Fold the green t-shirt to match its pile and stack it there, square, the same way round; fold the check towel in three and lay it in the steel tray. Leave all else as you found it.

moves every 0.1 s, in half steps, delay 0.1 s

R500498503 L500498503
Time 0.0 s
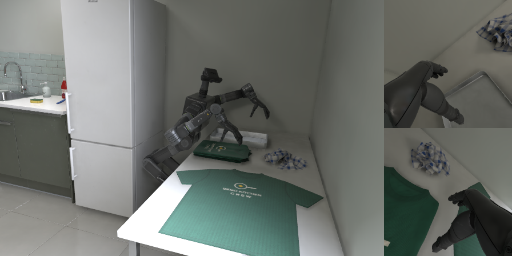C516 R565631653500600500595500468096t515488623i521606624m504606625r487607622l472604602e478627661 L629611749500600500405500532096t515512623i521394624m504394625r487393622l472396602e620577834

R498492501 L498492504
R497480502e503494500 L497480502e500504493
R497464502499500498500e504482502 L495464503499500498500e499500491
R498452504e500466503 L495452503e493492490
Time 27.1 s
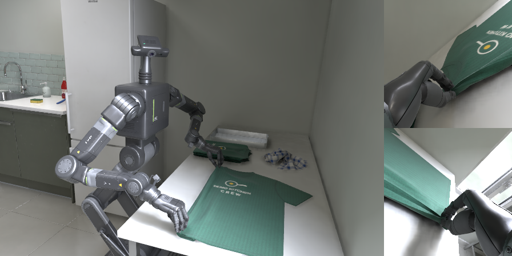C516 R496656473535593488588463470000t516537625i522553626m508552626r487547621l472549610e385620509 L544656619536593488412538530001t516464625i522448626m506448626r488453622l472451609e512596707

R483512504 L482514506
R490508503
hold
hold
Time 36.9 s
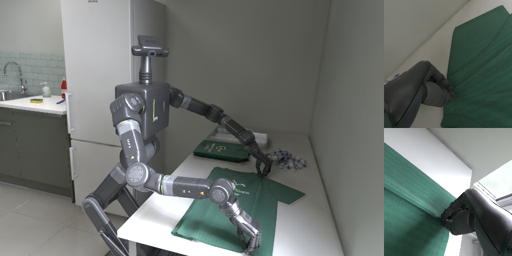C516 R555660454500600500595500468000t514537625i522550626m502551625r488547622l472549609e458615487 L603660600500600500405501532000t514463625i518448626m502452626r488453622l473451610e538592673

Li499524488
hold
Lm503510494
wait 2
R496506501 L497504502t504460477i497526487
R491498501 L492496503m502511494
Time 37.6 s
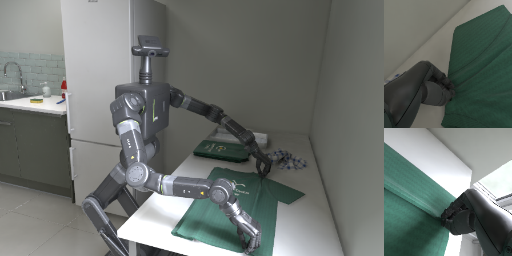C516 R555660454500600500595500468000t514537625i522550626m502551625r488547622l472549609e458615487 L603660600501600500405501532000t517460624i521447626m503453625r488453621l473451610e538592673

R485488503502500503500 L488488504501500504500
R482478506 L485476506
R482468506501500504500 L481468508501500504500
R477464506501500504500 L478464511
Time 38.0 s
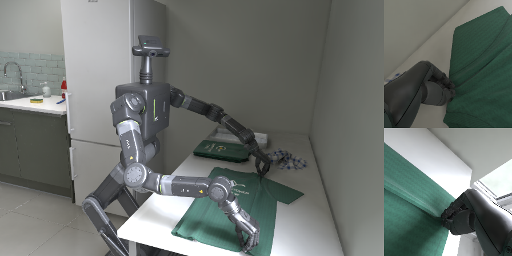C516 R552658454498600501595502468000t514537625i522550626m502551625r488547622l472549609e456615486 L601658601499600500405499532000t518460624i522446626m505453626r488453621l473451610e538591674

R474462509501500504500 L475464510502500503500
R473462510501500504500 L473462510503500505500
R470462509501500504500 L470462509502500506500
R468460510503500505500 L467462512501500504500
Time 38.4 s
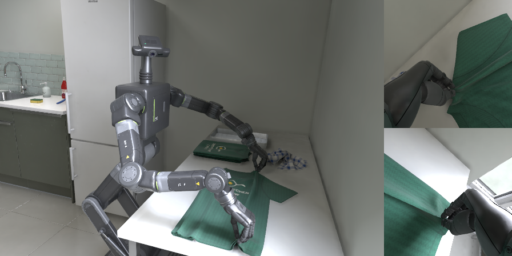C516 R547651456495600501595505468000t514537625i522550626m502551625r488547622l472549609e453614483 L596651602496600502406496532000t518460624i522446626m505453626r488453621l473451610e538588678

R464460511502500506500 L464462516501500504500
R460460513502500506500 L462460515502500506500
R458458513502500506500 L459458515502500506500e496474522
R457458516503500505500 L458458513502500506500
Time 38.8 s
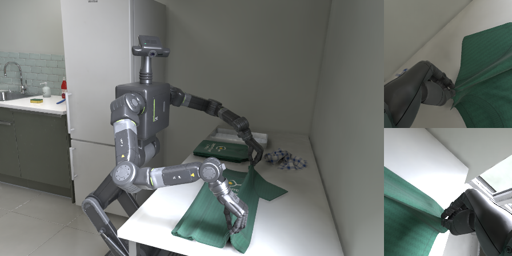C516 R540644458492600502594509468000t514537625i522550626m502551625r488547622l472549609e448613481 L589643605493600502406492532000t518460624i522446626m505453626r488453621l473451610e537585683

R459460515502500506500 L459462515502500506500
R471474511 L471474511
hold
hold
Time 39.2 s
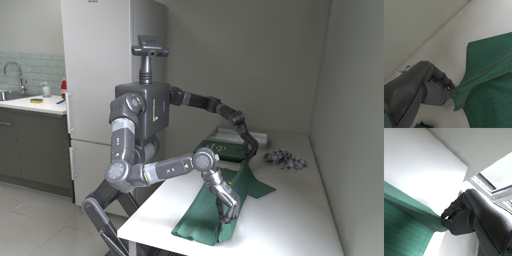C516 R534637460489599503594511468000t514537625i522550626m502551625r488547622l472549609e443611478 L583637607490599503406489532000t518460624i522446626m505453626r488453621l473451610e536581688

hold
hold
hold
hold
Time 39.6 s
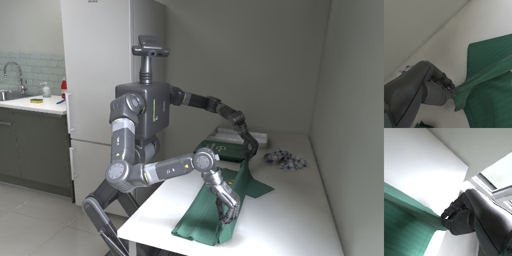C516 R534638460489599503594512468000t514537625i522550626m502551625r488547622l472549609e443611478 L583637607490599503406489532000t518460624i522446626m505453626r488453621l473451610e536581688

R495494503 L495496503
hold
hold
hold
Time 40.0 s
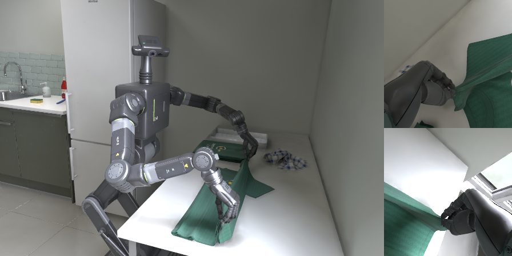C516 R533637461489599503594512468000t514537625i522550626m502551625r488547622l472549609e443611478 L582637607490599503406489532000t518460624i522446626m505453626r488453621l473451610e536581688

R497498500
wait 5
R481482508501500502500 L480482507501500502500
R465466513501500504500 L463466514502500506500
R452454515502500506500 L453454517502500506500
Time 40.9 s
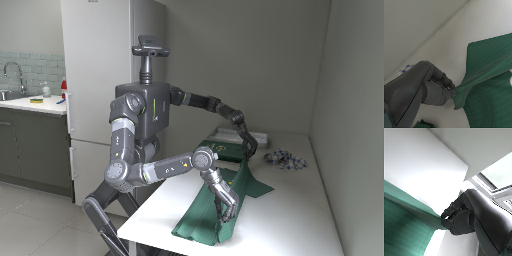C516 R531636461488599504594513468000t514537625i522550626m502551625r488547622l472549609e442610478 L581635608489599504406488532000t518460624i522446626m505453626r488453621l473451610e535580688

R451454518502500506500 L453454517502500506500
R453454517502500506500 L454456515502500506500
R457456516502500506500 L456456517502500506500
R456456514503500505500 L457456516502500506500
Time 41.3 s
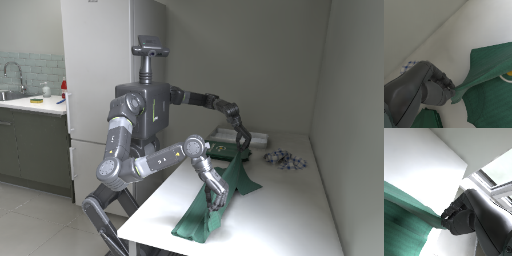C516 R522627464484599504593516468000t514537625i522550626m502551625r488547622l472549609e436607475 L571627611485599505407484532000t518460624i522446626m505453626r488453621l473451610e534577693

R456456514502500506500 L456458514
R456456514502500506500 L456458514501500504500
R459458515 L457458516502500506500
R459460515502500503500e478476486 L460460516
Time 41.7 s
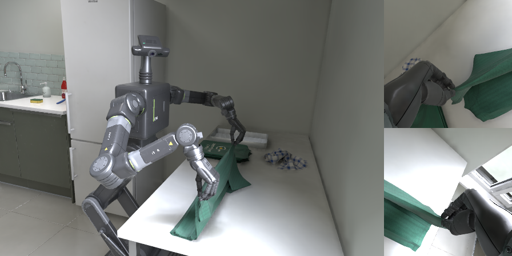C516 R514619467481598506593520468000t514537625i522550626m502551625r488547622l472549609e432604472 L563619614482598505407481532000t518460624i522446626m505453626r488453621l473451610e532573696

R460462513501500504500e470462479 L462462512503500505500e495476511
R462462512502500506500e467448474 L462464512
R465464513e464444477 L465466513501500504500
R467468512502500503500e468456483 L468468513501500504500
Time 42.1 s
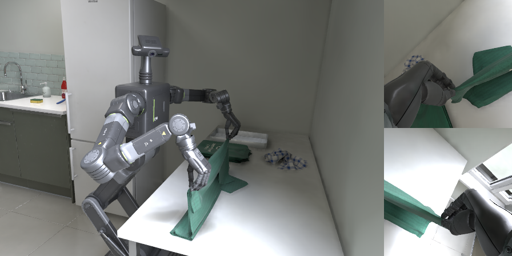C516 R506612469478597507592523468000t514537625i522550626m502551625r488547622l472549609e426597469 L555611616480598507407479531000t518460624i522446626m505453626r488453621l473451610e531569699

R469468512502500503500e471458487 L471468511501500504500
R473472510e472454488 L471472511
R474472509501500504500e476460490 L474474509501500504500
R477478509e484476494 L477478509
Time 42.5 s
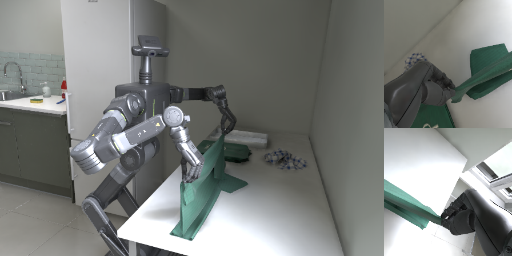C516 R501607471477597508592524468000t514537625i522550626m502551625r488547622l472549609e420588466 L550606618478597507408476531000t518460624i522446626m505453626r488453621l473451610e529566701

R481480508 L481482508
R489488505 L489488505501500502500
hold
R500498500501498502500
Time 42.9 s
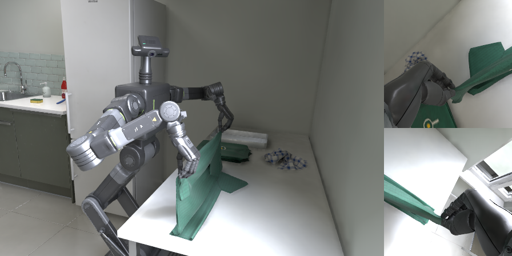C516 R497603473476597508591525469000t514537625i522550626m502551625r488547622l472549609e417584465 L546603620476597508408475531000t518460624i522446626m505453626r488453621l473451610e529565701

hold
hold
hold
hold
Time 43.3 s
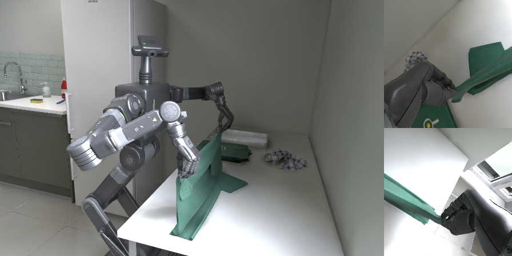C516 R497603473475596508592526470000t514537625i522550626m502551625r488547622l472549609e417584465 L546603619476597508408475531000t518460624i522446626m505453626r488453621l473451610e529565701

hold
L501500502
R503498500
hold
